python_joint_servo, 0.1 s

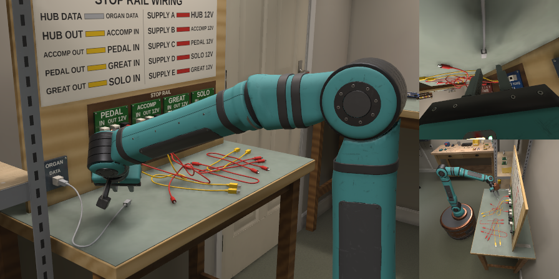R joints -4 -1 114 -57 55 92, 706 -111 917, 40 -66 -64, 86 52 0, 31. Base. Camera -80 788 1374, 49 -83 -27, -86 -51 1
arm.servo_j([-0.064, -0.021, 1.994, -0.987, 0.954, 1.609])
arm.gripper.move(0.031)
base.move(0.000, 0.000, 0.000)

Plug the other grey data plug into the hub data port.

arm.servo_j([-0.064, -0.013, 1.999, -0.993, 0.960, 1.631])
